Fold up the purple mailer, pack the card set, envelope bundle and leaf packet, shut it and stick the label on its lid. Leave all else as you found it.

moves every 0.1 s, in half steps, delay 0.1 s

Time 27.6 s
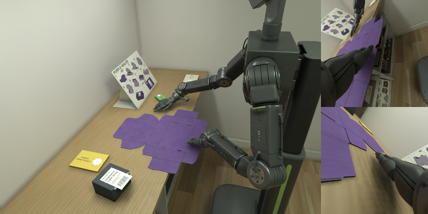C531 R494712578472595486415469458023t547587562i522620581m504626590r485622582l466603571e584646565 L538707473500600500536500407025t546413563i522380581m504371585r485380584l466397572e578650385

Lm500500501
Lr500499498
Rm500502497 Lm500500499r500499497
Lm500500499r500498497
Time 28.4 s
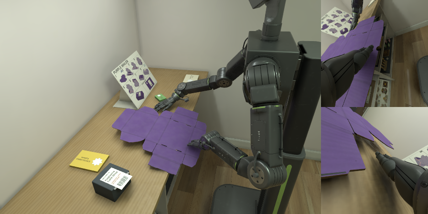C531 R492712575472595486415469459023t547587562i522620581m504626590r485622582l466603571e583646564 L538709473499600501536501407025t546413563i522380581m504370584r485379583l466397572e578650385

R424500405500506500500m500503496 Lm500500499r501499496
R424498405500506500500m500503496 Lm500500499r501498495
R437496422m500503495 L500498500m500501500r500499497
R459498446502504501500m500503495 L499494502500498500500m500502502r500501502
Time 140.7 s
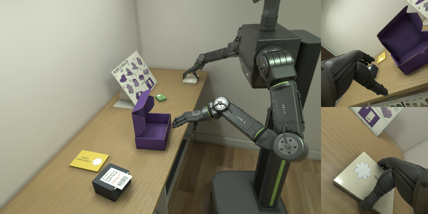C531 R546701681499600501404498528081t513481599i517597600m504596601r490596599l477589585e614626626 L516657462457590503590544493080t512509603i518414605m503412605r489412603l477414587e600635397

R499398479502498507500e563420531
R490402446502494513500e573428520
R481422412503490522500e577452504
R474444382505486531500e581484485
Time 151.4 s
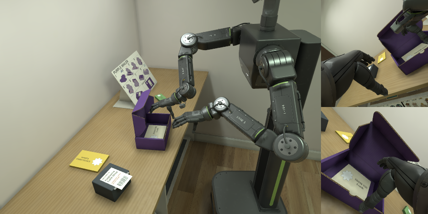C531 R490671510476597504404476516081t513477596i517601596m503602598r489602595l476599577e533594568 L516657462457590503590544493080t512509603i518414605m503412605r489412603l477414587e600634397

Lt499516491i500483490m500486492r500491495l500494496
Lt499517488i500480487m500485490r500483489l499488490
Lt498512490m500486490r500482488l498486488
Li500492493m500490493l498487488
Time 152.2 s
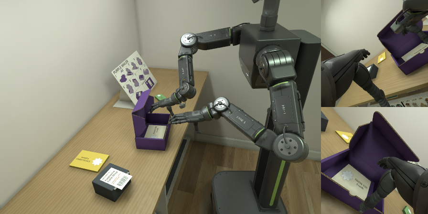C531 R490671510476597504404476516081t513477596i517601596m503602598r489602595l476599577e533594568 L516657462457590503590544493080t511531589i518390590m503390591r489390588l475396572e600634397

R563474540501488498500e505470556 L476502425498520487500
R581468560499486496500e509460575 L465500394497528482500
R585468574500488494500e514456585 L461496382496532480500
R577476586499496491500e521464591 L459492381496534480500
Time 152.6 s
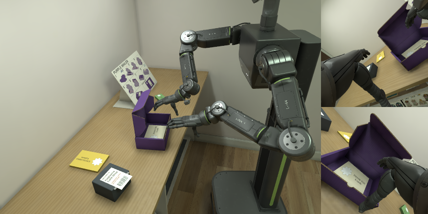C531 R497668515477597503404476512081t513477596i517601596m503602598r489602595l476599577e534591575 L513658453462592506591539484080t513531589i518390590m503390591r489389588l474396572e599621388

R565484595499502489500e526472588 L457490387495534477500e468364470
R548492596500508487500e529478583 L459486396494530479500e471382486
R537498592500512487500e530484575 L459484407494528481500e482436496
R526500576501512490500 L465480427496524488500
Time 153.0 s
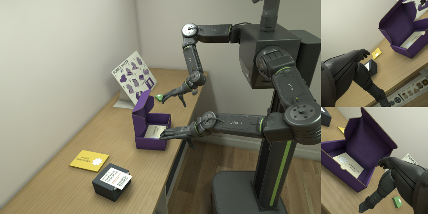C531 R507665528481598502402481511081t513477596i517601596m503602598r489602595l476599577e537586589 L506658435476597509590526466080t513531589i518390590m503390591r489389588l474396571e594594380

R517502550 L479484455
R508500526
R505500510501502498500
hold
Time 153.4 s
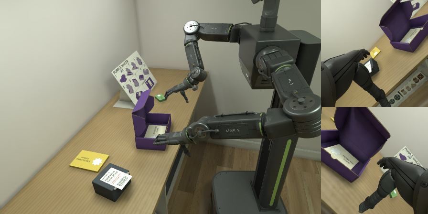C531 R511666538486599503402485516081t513477596i517601596m503602598r489602595l476599577e541585597 L502656425482598509588521456080t513531589i518390590m503390591r489389588l474396571e592590380

hold
hold
Ll500499499 B500503496
L504498501 B500509488
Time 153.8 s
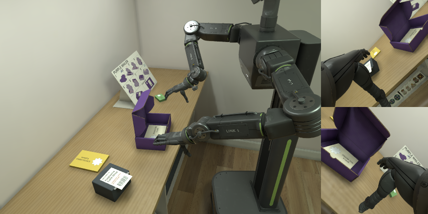C531 R511666538486599503402486516081t513477596i517601596m503602598r489602595l476599577e541585597 L501656425482598510588521456080t513531589i518390590m503390591r489389588l474396571e592590380

B500518477
L503500497 B501525467
B501532458
R499498496 B501539450
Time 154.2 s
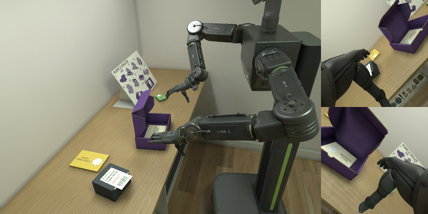C531 R513666539487599504404486523081t513477596i517601596m503602598r489602595l476599577e545585595 L495656427482598511584520450080t513531589i518390590m503390591r489389588l474395570e584590376

B502545441
B503551434
B503555428
B503559423
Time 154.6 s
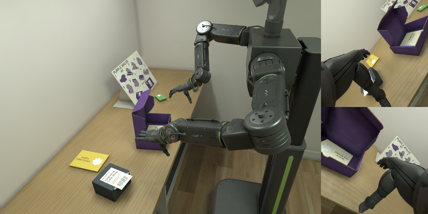C531 R517666538487599507409486539081t513477596i517601596m503602598r489602595l476599577e558585589 L481656431485598513575520437080t513531589i518390590m503390591r489389588l474395570e561590367

B504562418
B505564415
B505566414
B505566413
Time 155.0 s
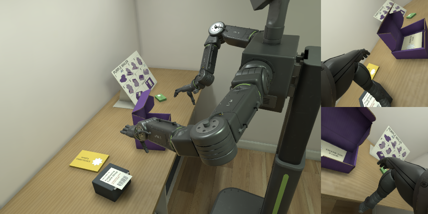C531 R523665537489599509421486559081t513477596i517601596m503602598r489602595l476599577e574585577 L463656441488598517558521421080t513531589i518390590m503390591r489389588l474395570e527590360

B505565414
B505564416
B504562420
B504558424
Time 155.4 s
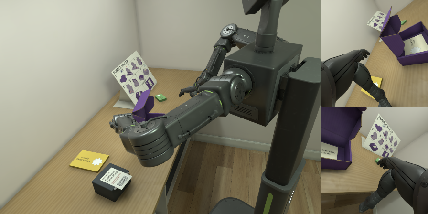C531 R528666534492599512437486576081t513477596i517601596m503602598r489602595l476599577e588585561 L446656455493598519537520409080t513531589i518390590m503390591r489389588l474395570e489591361

B503553429
B503549435
B502544443
B502537451
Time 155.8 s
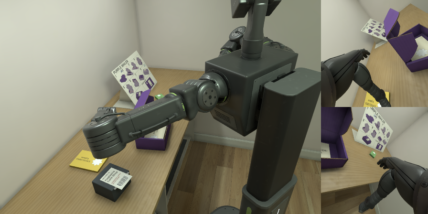C531 R531666531495599513453486587081t513477596i517601596m503602598r489602595l476599577e596585545 L436656470497598520519520404080t513531589i518390590m503390591r489389588l474395570e459591370

B501530460
B500523470
B500516480
B500508490
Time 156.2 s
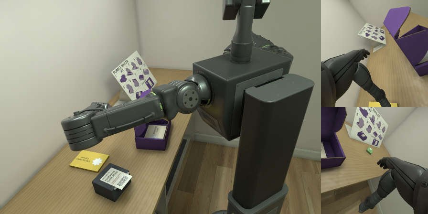C531 R533666529496599513463486592081t513477596i517601596m503602598r489602595l476599577e599585535 L432656478499598520508520402080t513531589i518390590m503390591r489389588l474395570e442591377

hold
hold
hold
hold
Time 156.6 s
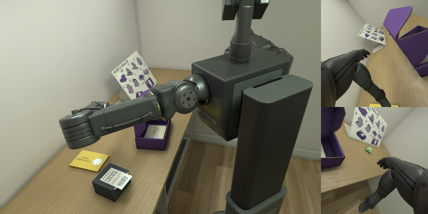C531 R534666529496599513464486592081t513477596i517601596m503602598r489602595l476599577e599585533 L432656479499598520507520402080t513531589i518390590m503390591r489389588l474395570e439590379

hold
L468516481494510500500
L436532464487520500500
L411546452483530501500
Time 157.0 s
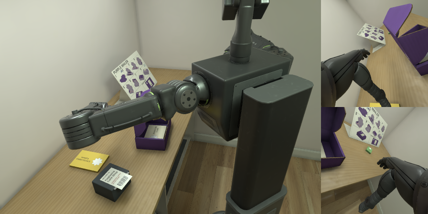C531 R533666529496599514464486592081t513477596i517601596m503602598r489602595l476599577e599585533 L429657478499598519505519402080t513531589i518390590m503390591r489389588l474395570e439591379

L403550449483534501500
L401552448485536501500
L403554449484536503500
L403556449482536504500
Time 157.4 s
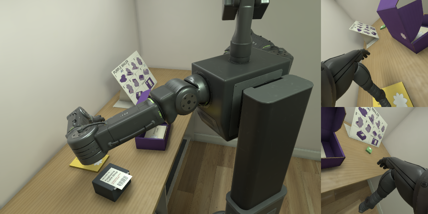C531 R533666529496599514464486592081t513477596i517601596m503602598r489602595l476599577e599585533 L413666470501600509488510401080t513531589i518390590m503390591r489389588l474395570e441605379

L408552453482534504500
L433538465486526504500
hold
L489506490
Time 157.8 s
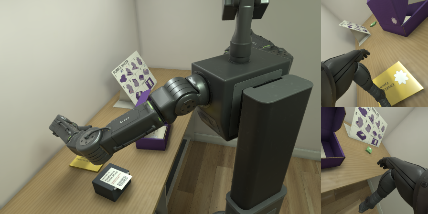C531 R533666529496599514464486592081t513477596i517601596m503602598r489602595l476599577e599585533 L399674463501600501471502404080t513531589i518390590m503390591r489389588l474395570e442616390

hold
hold
hold
L499534497
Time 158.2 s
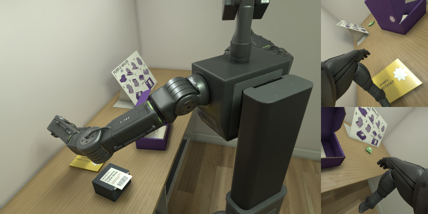C531 R533666529496599514464486592081t513477596i517601596m503602598r489602595l476599577e599585533 L398674462500600500470500405080t513531589i518390590m503390591r489389588l474395570e442617391

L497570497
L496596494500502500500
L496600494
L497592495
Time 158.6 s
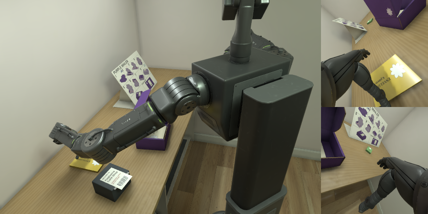C531 R533666529496599514464486592081t513477596i517601596m503602598r489602595l476599577e599585533 L397685462501600500469500405080t513531589i518390590m503390591r489389588l474395570e443621395

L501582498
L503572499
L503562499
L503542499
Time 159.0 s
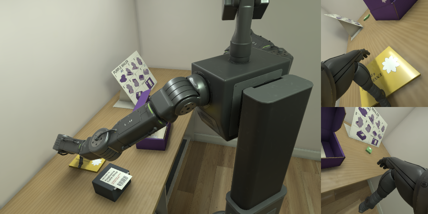C531 R533666529496599514464486592081t513477596i517601596m503602598r489602595l476599577e599585533 L397698461501600500469501405080t513531589i518390590m503390591r489389588l474395570e445627404

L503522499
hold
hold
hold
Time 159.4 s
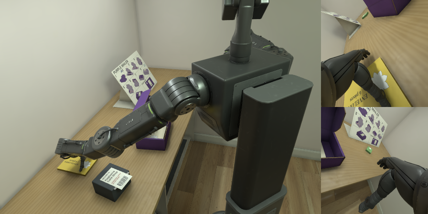C531 R533666529496599514464486592081t513477596i517601596m503602598r489602595l476599577e599585533 L397702461500600500469500405080t513531589i518390590m503390591r489389588l474395570e446629409

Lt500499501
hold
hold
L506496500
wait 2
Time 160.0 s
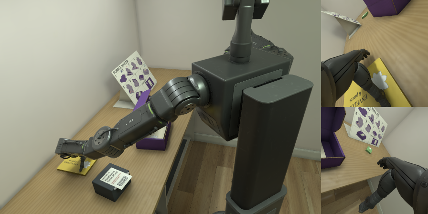C531 R533666529496599514464486592081t513477596i517601596m503602598r489602595l476599577e599585533 L397702461500600500469500405080t512531589i518390590m503390591r489389588l474395570e446629409

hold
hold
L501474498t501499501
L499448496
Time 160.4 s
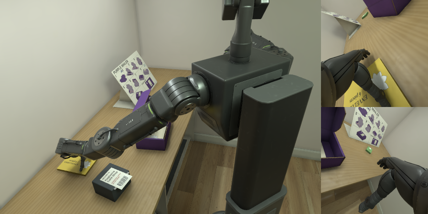C531 R533666529496599514464486592081t513477596i517601596m503602598r489602595l476599577e599585533 L397702461500600500469500405080t512531589i518390590m503390591r489389588l474395570e446629408

L494418492t501500500
L489398488
L484382484t500501500e475446449
L481380481
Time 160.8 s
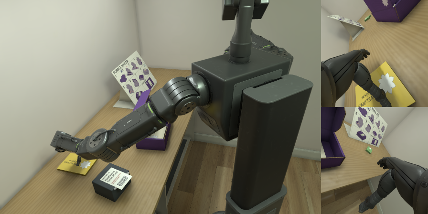C531 R533666529496599514464486592081t513477596i517601596m503602598r489602595l476599577e599585533 L395690460500600500469500405080t513531590i518390590m503390591r489389588l474395570e445626401

L486408485
hold
L499478496
Lt499500499
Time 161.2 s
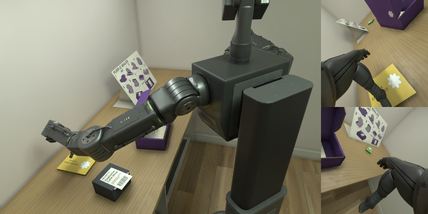C531 R533666529496599514464486592081t513477596i517601596m503602598r489602595l476599577e599585533 L393677458500600500469500405080t513531590i518390590m503390591r489389588l474395570e441618395

hold
Lt500500499
R523498512504492501500
R560496535511480506500
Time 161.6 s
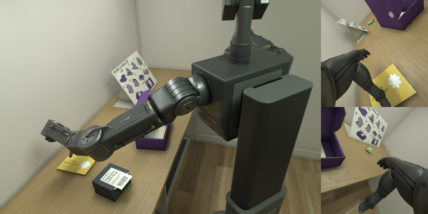C531 R533666529496599514464486592081t513477596i517601596m503602598r489602595l476599577e599585533 L393676458500600500469500405080t513531589i518390590m503390591r489389588l474395570e441618394

R598494555520470511500e655508490
R620494563526468517500e705530466 Le498500506
R630494560529470520500e727552436
R629494551532470523500e722556407 L504498499
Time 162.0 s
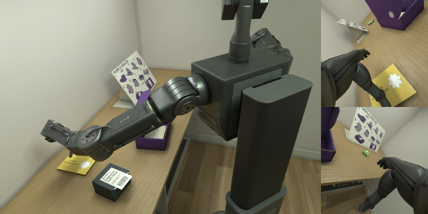C531 R547665538488597522452475584081t513477596i518601596m503602598r489602595l476599577e619585532 L393676458501600500469500405080t513531589i518390590m503390591r489389588l474395570e441617395

R608494536528476518500e677546405
R572496519520484511500e612528429
R535498507e550514464
hold
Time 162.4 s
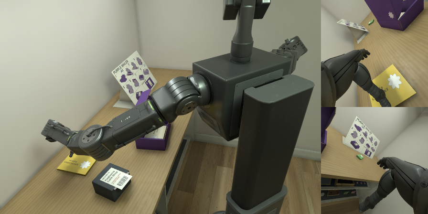C531 R562664544475591533445459573081t513477596i517601596m503602598r489602595l476599577e649593519 L393676458500600500469500405080t513531589i518390590m503390591r489389588l474395570e441618395

hold
R502498501
B500500499
B496503492
